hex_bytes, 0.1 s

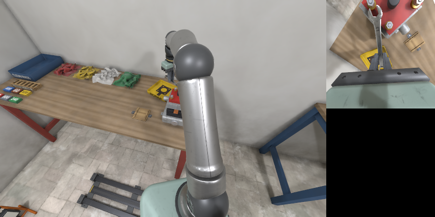R 48 460 649, 0 100 1, -81 1 -58, 12. Head -10 48. Camera 680, 0 75 66, 100 0 0

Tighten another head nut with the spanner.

8187F37FF7EF8157FFFF0800800
